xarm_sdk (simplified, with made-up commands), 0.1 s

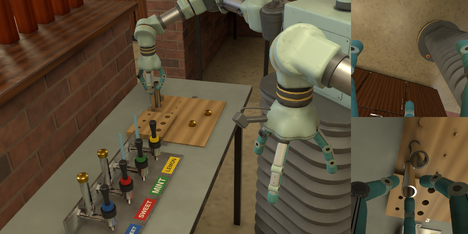R 247 -698 109, 0 0 -100, -44 90 0, 36, tips 0 -26 147, 23 13 146, -23 13 146. L 399 213 354, 0 0 -100, 0 -100 0, 142, tips 0 82 147, 71 -41 147, -71 -41 147. Base. Camera 862 665 849, -40 -76 -51, -87 50 -6
right.set_servo_cartesian([247.4, -698.2, 109.1, -180.0, 0.1, -154.1])
right.set_gripper_position(218)
right.move_thumb(0.0, -26.2, 146.5)
right.move_index(22.6, 13.2, 146.4)
right.move_middle(-22.7, 13.1, 146.3)
left.set_servo_cartesian([398.7, 213.4, 353.9, 180.0, 0.1, 0.2])
left.set_gripper_position(850)
left.move_thumb(0.0, 82.0, 146.6)
left.move_index(71.1, -41.1, 146.5)
left.move_middle(-71.1, -41.1, 146.5)
base.move(0.0, 0.0, 0.0)

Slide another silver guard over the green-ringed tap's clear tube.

right.set_servo_cartesian([247.8, -698.4, 64.8, -179.9, 0.2, -154.1])
right.move_thumb(0.0, -26.2, 146.7)
right.move_index(22.1, 13.7, 145.6)
right.move_middle(-22.3, 13.1, 145.8)
left.set_servo_cartesian([399.0, 213.2, 353.8, 179.9, 0.1, 0.2])
base.move(0.1, 0.1, 0.0)
